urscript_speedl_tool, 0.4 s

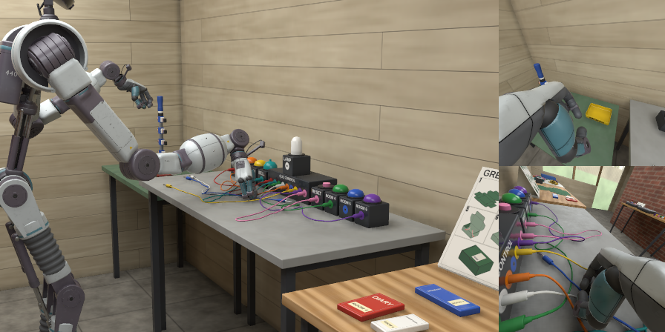R 14 555 2381, 29 96 0, -16 5 -99, 0, tips 26 40 132, 28 65 135, 8 54 93. L -491 252 3013, 43 88 -18, -38 0 -92, 10, tips 24 -37 133, 26 -80 135, 9 -54 93. Base. Camera 553, 0 17 98, 100 1 0

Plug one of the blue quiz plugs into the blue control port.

speedl(in_tool([0.000, 0.000, 0.000, 0.00, 0.00, 0.00]), a=5) # right
rq_move(255) # right
set_thumb([0.002, 0.020, -0.003]) # right
set_index([0.004, -0.009, -0.005]) # right
set_middle([0.000, -0.001, -0.007]) # right
speedl(in_tool([0.000, 0.000, 0.000, 0.00, 0.00, 0.00]), a=5) # left
rq_move(234) # left
set_thumb([0.000, 0.000, 0.000]) # left
set_index([0.000, 0.000, 0.000]) # left
set_middle([0.000, 0.000, 0.000]) # left
set_base([0.000, 0.000, 0.000])
